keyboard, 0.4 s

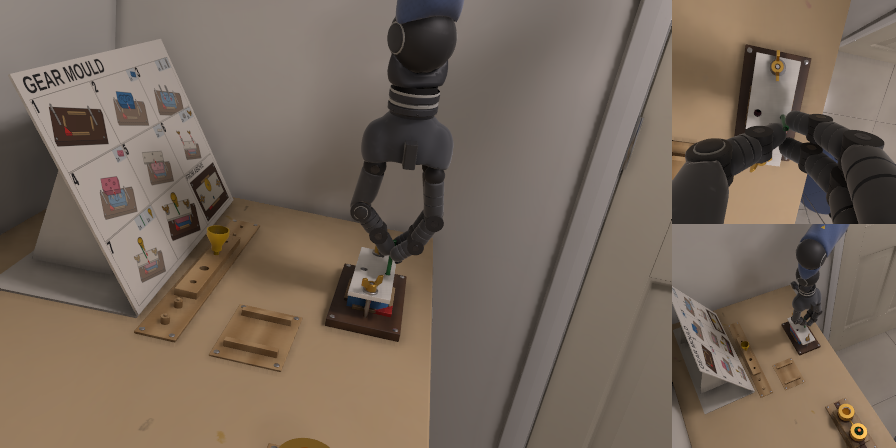R 128 322 755, 7 99 7, 100 -7 -3, 0, tips 0 -9 176, 15 11 178, -15 6 177. Base. Camera 1243, 6 38 92, 99 -16 0

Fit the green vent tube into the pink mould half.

> f8 w1
